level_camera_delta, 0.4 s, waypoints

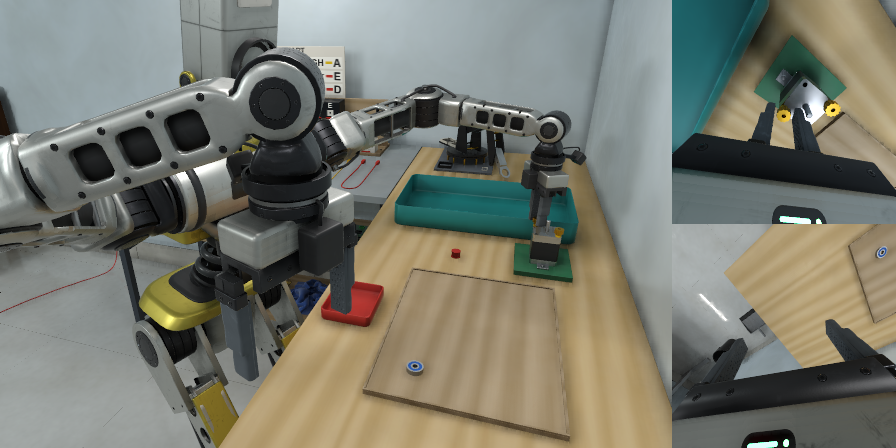R -41 270 363, 0 100 0, 66 0 75, 110. L 447 463 1015, 0 100 0, 10 0 -100, 26. Base. Camera 1369, -1 42 91, 100 3 0

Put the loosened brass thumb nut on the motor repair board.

R500500501 L500500500500501500474 B500500500
